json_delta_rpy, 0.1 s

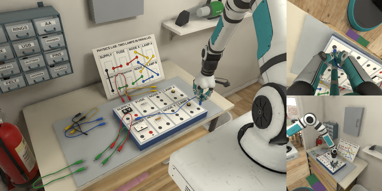R 503 -272 128, 0 0 -100, 37 93 0, 1, tips 0 -8 146, 8 -3 147, 5 8 147, -4 8 147, -7 -3 147. Base. Camera -42 413 811, 66 -41 -63, -52 -85 1

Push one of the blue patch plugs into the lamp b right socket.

{"arm": {"position": {"x": 0.5, "y": -0.1, "z": -1.5}, "grip": 0.00}}
